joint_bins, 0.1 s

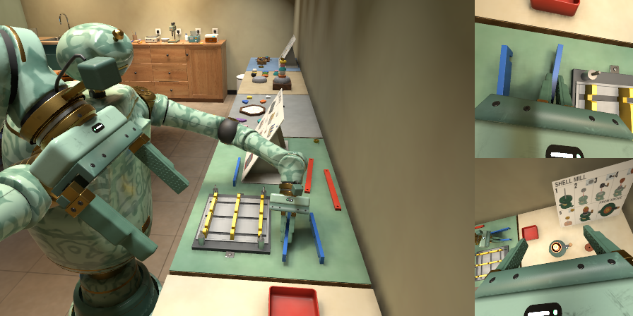R joints 32 94 32 116 -126 123 -15, 396 -448 441, 68 -2 -73, -1 -100 2, 110. L joints 77 19 -77 69 -103 75 -78, 564 -2 34, -7 -60 -80, -99 11 0, 9. Torso joints 279. Base. Camera 513 -732 652, -10 89 -45, 99 11 -2

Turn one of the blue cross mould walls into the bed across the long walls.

128 128 128 128 128 128 128 255 130 126 129 133 122 124 148 1 128 128 128 128
